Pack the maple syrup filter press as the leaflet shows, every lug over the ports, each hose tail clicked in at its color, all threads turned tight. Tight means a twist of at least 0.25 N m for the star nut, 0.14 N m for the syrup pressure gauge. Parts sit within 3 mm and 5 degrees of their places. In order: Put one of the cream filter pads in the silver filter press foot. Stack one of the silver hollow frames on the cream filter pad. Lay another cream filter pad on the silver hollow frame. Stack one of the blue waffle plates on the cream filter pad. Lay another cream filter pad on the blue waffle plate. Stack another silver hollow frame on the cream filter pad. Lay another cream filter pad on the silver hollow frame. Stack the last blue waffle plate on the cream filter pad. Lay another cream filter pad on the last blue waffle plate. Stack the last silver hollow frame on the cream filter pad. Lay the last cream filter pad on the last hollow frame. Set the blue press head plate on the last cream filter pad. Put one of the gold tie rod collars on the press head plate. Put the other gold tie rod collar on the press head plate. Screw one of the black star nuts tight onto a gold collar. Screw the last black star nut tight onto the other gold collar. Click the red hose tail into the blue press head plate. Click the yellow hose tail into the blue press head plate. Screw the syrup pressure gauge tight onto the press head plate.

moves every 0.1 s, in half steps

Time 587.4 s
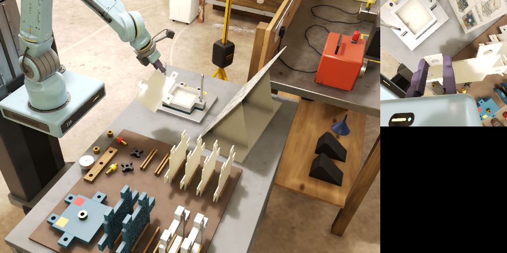C542 R487676523545588515562481424027e394592535

R519520583479476534500
R526520590476474536500
R529522592472476539500
R530522594471476537500
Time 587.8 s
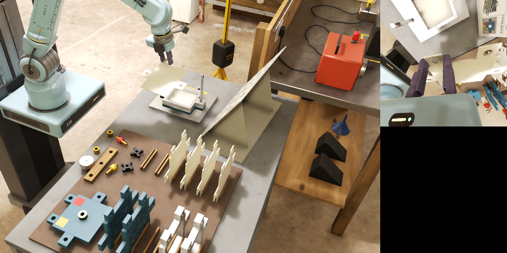C542 R492681543517599502580488441027e407596541

R534522597471474537500
R537520593472476534500
R534516578477480528500
R524512558482486521500
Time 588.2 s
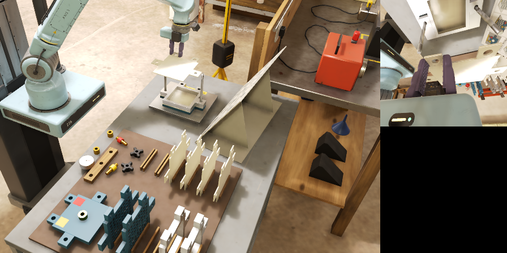C542 R500685561494599484590499456027e426606552

R512508530490492511500
hold
R499500498
R500500500500500500500
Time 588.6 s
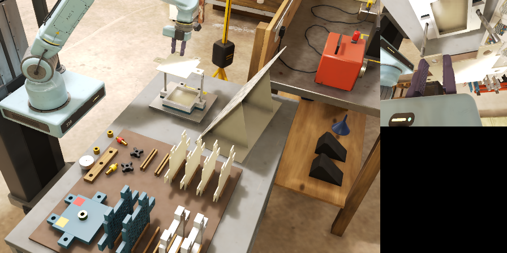C542 R500685564492598481591500458027e430609555

hold
R501500502
R508506514
R515514531
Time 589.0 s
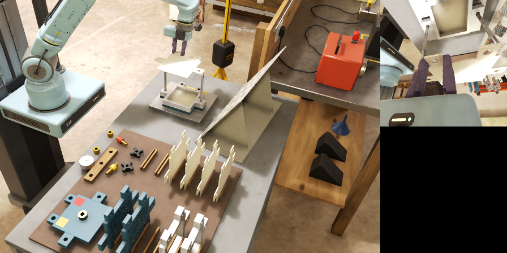C542 R502686566491598481591500458027e431609556

R518520541
R519522542
R517524534499500498500
R509526522
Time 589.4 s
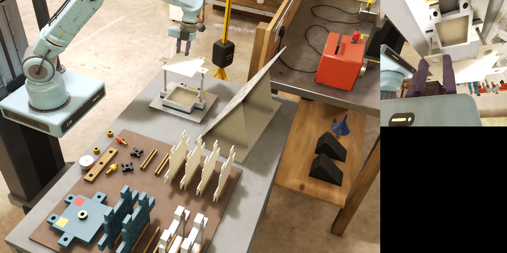C542 R505692574492598481591499458027e436614561

R504520510500500500500e512510500
R502514503e508508495
R502510499
R498508501
